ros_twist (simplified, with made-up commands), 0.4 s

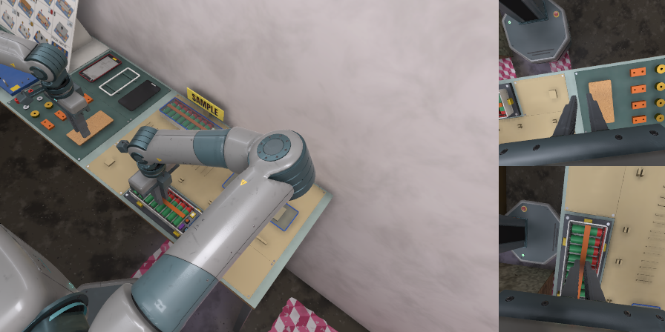R 432 19 41, 0 0 -100, 100 0 0, 11. L 432 337 90, 0 0 -100, 1 100 0, 22. Base. Camera 174 -385 949, 47 25 -84, 60 -80 9

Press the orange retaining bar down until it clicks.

right_twist: {linear: {x: -0.001, y: 0.000, z: 0.003}, angular: {x: 0.00, y: -0.01, z: 0.00}}
right_gripper: {position: 0.026}
left_twist: {linear: {x: 0.000, y: 0.000, z: 0.000}, angular: {x: 0.00, y: 0.00, z: 0.00}}
left_gripper: {position: 0.022}
cmd_vel: {linear: {x: 0.000, y: 0.000}, angular: {z: 0.000}}
